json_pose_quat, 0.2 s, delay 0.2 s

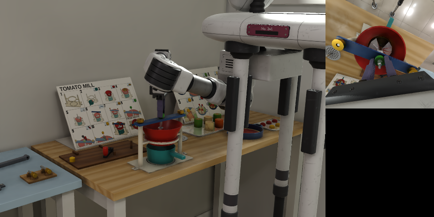R 527 98 204, 1 0 -100, -58 82 -1, 27. Base. Camera -654 1184 622, 71 -66 -24, -68 -74 1
{"arm": {"position": [0.527, 0.098, 0.204], "rotation": [0.002, -0.303, 0.953, -0.003], "gripper": 0.027}, "base": [0.000, 0.000, 0.000]}

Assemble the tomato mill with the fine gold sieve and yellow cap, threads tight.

{"arm": {"position": [0.527, 0.098, 0.199], "gripper": 0.046}}
